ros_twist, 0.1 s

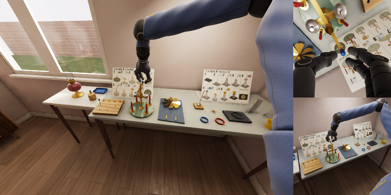R 851 -78 1050, 40 -3 -92, 68 68 28, 21, tips 0 -23 177, 15 23 178, -15 19 177. Base. Head -7 34. Camera 144 -15 1376, 82 -10 -57, -12 -99 0

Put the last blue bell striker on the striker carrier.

twist: {linear: {x: 0.002, y: -0.001, z: 0.018}, angular: {x: 0.00, y: 0.00, z: 0.00}}
gripper: {position: 0.024}
thumb: {thumb_x: 0.000, thumb_y: 0.000, thumb_z: 0.000}
index: {index_x: 0.000, index_y: 0.000, index_z: 0.000}
middle: {middle_x: 0.000, middle_y: 0.000, middle_z: 0.000}
cmd_vel: {linear: {x: 0.000, y: 0.000}, angular: {z: 0.00}}
head: {pan: 0.00, tilt: 0.00}
